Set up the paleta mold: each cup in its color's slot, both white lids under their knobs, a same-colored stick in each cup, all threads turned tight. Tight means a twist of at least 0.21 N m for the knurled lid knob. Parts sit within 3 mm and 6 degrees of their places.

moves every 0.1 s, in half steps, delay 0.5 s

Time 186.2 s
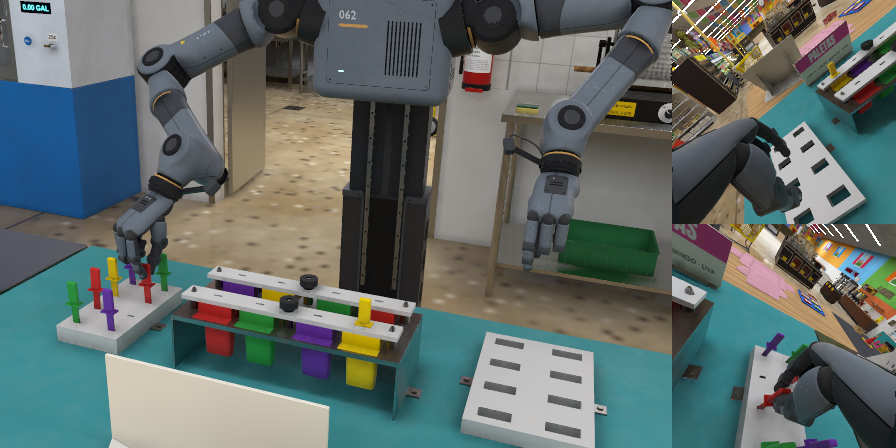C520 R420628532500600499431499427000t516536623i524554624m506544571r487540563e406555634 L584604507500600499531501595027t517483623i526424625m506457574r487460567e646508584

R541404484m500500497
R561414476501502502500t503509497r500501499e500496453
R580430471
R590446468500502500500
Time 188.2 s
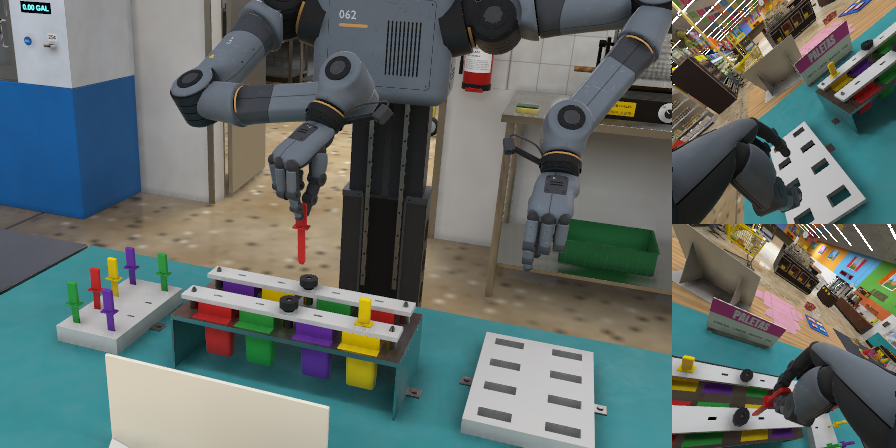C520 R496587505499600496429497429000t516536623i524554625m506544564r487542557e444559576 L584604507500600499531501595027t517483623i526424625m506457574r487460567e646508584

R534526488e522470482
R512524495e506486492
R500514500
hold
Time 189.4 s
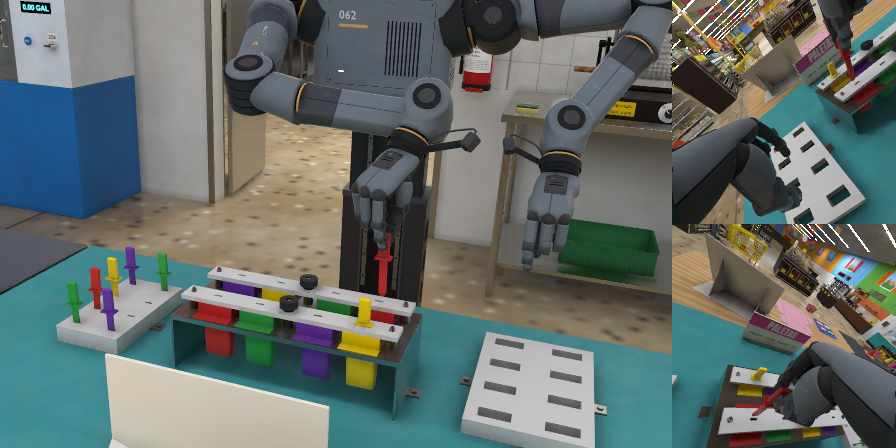C520 R523594495499600494429495430000t516536623i524554625m506544564r487542557e463550565 L584604507500600499531501595027t517483623i526424625m506457574r487460567e646508584

R499508506t503508498i499490496m500501499r500501499
R500510503498500501500
R498510501
R501508502
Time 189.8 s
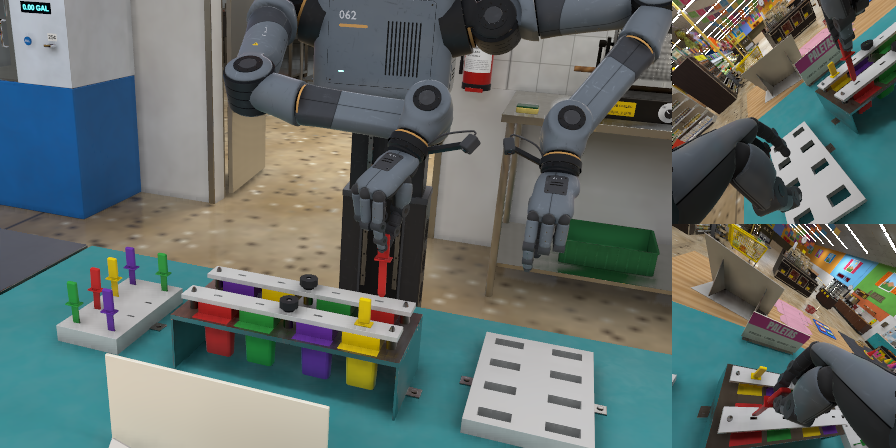C520 R523595496498600492429493430000t516536623i524554625m506544564r487542557e462551565 L584604507500600499531501595027t517483623i526424625m506457574r487460567e646508584

hold
R500500500
hold
hold
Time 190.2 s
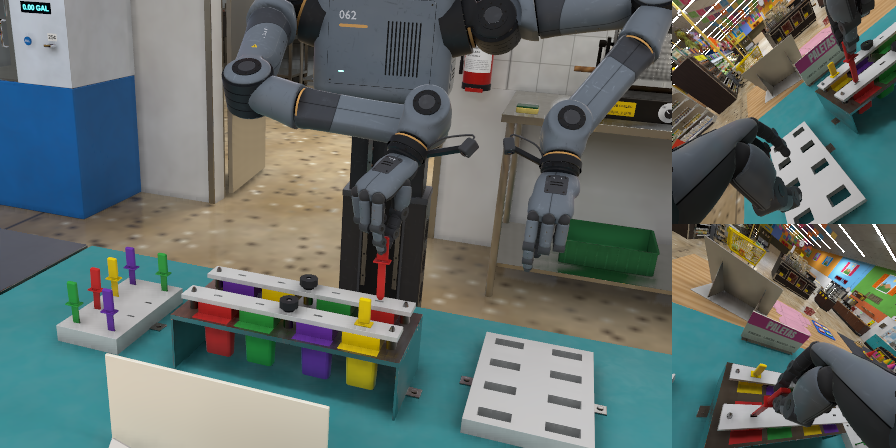C520 R523596497498600490429492430000t516536623i524554625m506545563r486543556e462552566 L584604507500600499531501595027t517483623i526424625m506457574r487460567e646508584

R500510500
R498522501
R500536503
R498546501500498500500
R500548503500496500500e502512506
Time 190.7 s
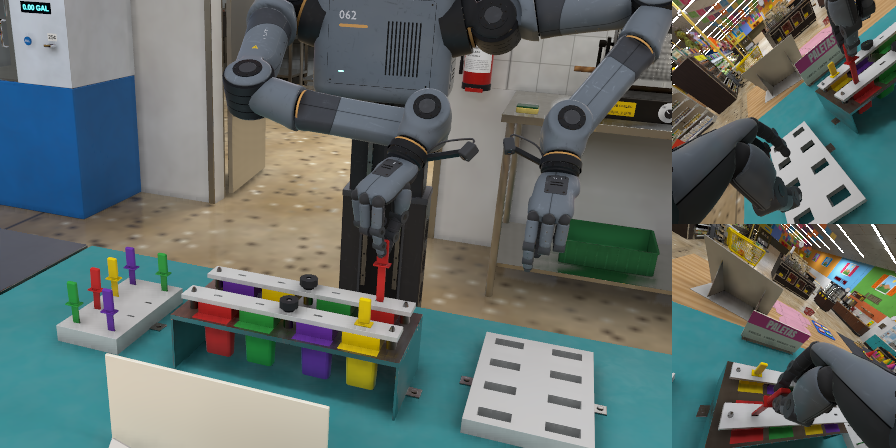C520 R523597497498600490429492430000t516536623i524554625m506545563r486543556e462552566 L584604507500600499531501595027t517483623i526424625m506457574r487460567e646508584

R500544503500494500500e498508504
R501534502500494500500
R500524503499496498500
hold
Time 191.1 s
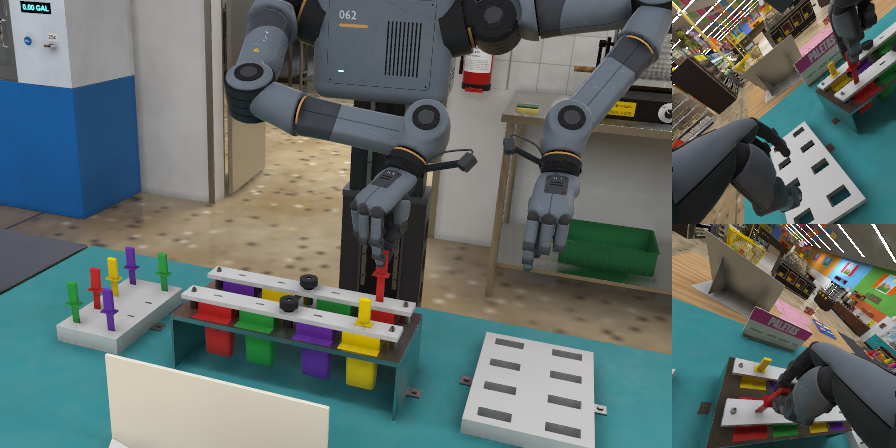C520 R522606497498600491430492429000t516536623i524554625m506545563r486543556e463555567 L584604507500600499531501595027t517483623i526424625m506457574r487460567e646508584

hold
R500500500
hold
Rt502507498i499493497
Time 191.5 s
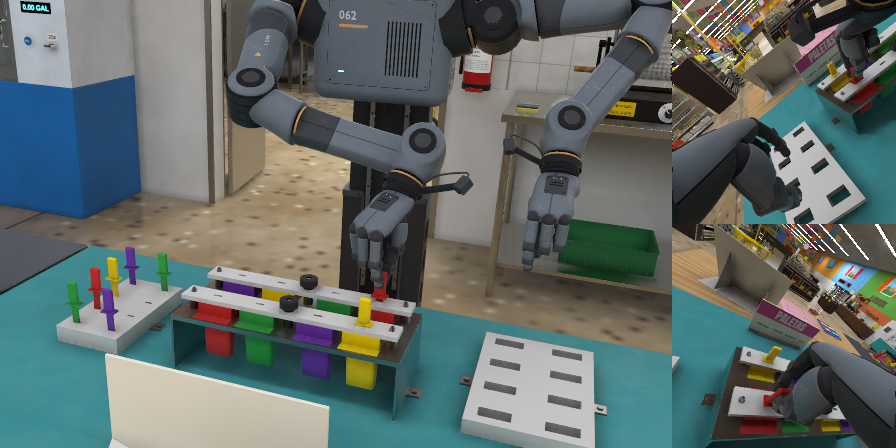C520 R523612498498599490432491427000t517536623i524554625m506545563r486543556e463556568 L584604507500600499531501595027t517483623i526424625m506457574r487460567e646508584

Rt501502499i500498499
Rt500499500i500501500
Rt500499500i500501500
Rt500498500i500502500
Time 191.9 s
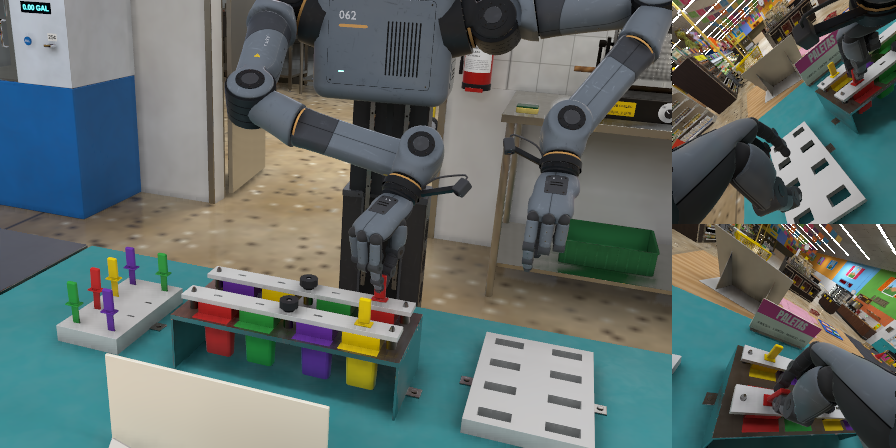C520 R523612498498599490432492427000t517536623i524554625m506545563r486543556e463557568 L584604507500600499531501595027t517483623i526424625m506457574r487460567e646508584

Rt500498500i500502500
Rt501494500i501507500m500500502r500499502
Ri501507500m500499506r500499505
Rt500497500m500498507r500499506
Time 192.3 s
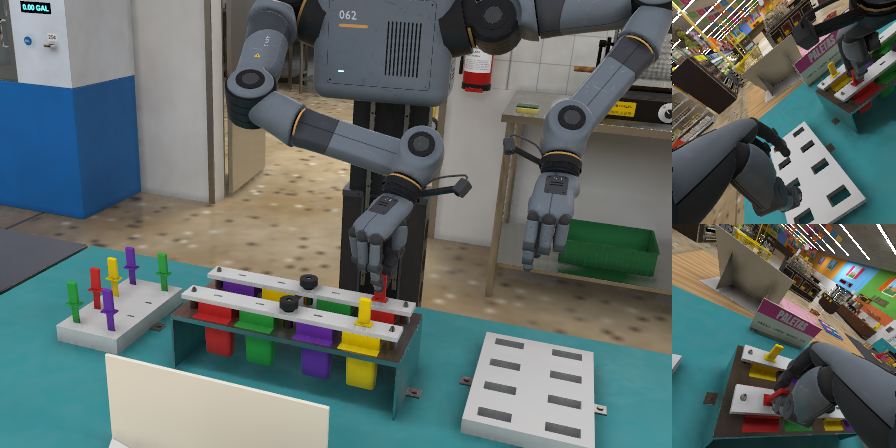C520 R523612498498599490432492427000t516534623i524556625m506545563r486543556e463557568 L584604507500600499531501595027t517483623i526424625m506457574r487460567e646508584

Rm500499507r500499505
Rm500500505r500499505
R500498500i500501500m500501504r500499504
R500496500
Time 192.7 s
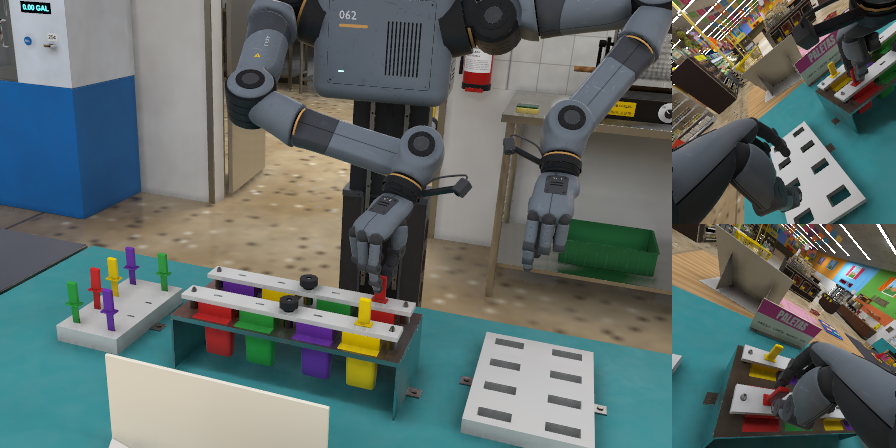C520 R523612498498599490432492427007t517529623i525561625m506544566r487542558e463557568 L584604507500600499531501595027t517483623i526424625m506457574r487460567e646508584

R500484500
R497472500r500500501
R484460503
R463454505501500502500
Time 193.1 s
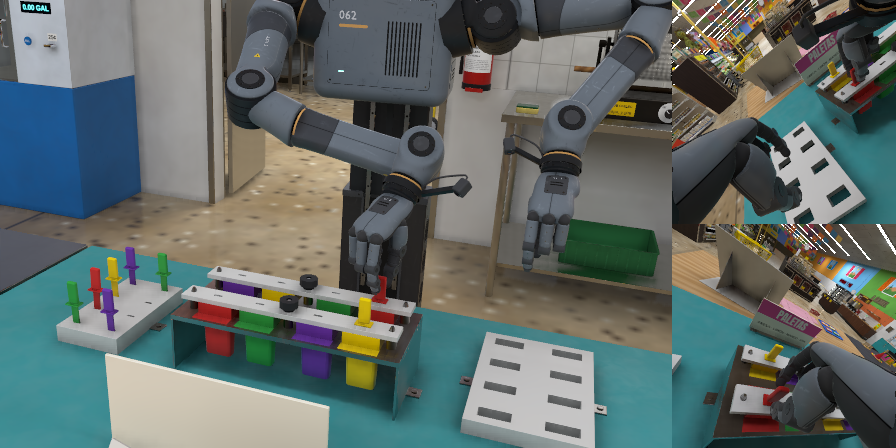C520 R523612498498599490432492427009t517528623i525564625m506544574r487540566e463557568 L584604507500600499531501595027t517483623i526424625m506457574r487460567e646508584

R433462506503500500500e435484506
R408476508e417488519
R394490509503500500500e410492529
R391500509504500499500e414494537
